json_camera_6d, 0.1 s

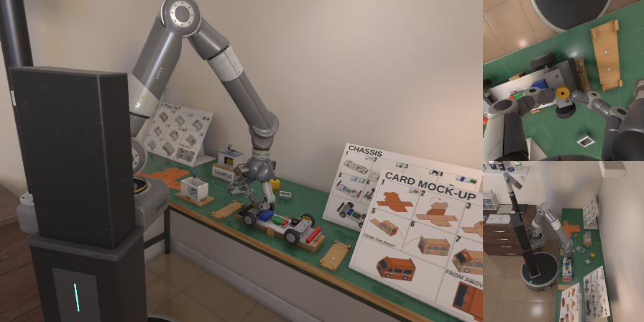R 51 150 1035, -7 94 32, -53 -31 79, 27, tips 0 -26 158, 30 124 157, 0 24 161, -30 125 157. Base. Camera 539, 7 -94 -33
{"arm": {"position": [0.051, 0.150, 1.035], "rotation": [-0.846, 0.116, -0.521, -0.529, -0.311, 0.790], "gripper": 0.027, "thumb": [0.000, -0.026, 0.158], "index": [0.030, 0.124, 0.157], "middle": [0.000, 0.024, 0.161], "ring": [-0.030, 0.125, 0.157]}, "base": [0.000, 0.000, 0.000]}

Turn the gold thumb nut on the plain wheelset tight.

{"arm": {"position": [0.051, 0.150, 1.036], "rotation": [-0.846, 0.116, -0.520, -0.528, -0.311, 0.790], "gripper": 0.027, "thumb": [0.000, -0.026, 0.158], "index": [0.030, 0.124, 0.157], "middle": [0.000, 0.024, 0.161], "ring": [-0.030, 0.125, 0.157]}, "base": [0.000, 0.000, 0.000]}
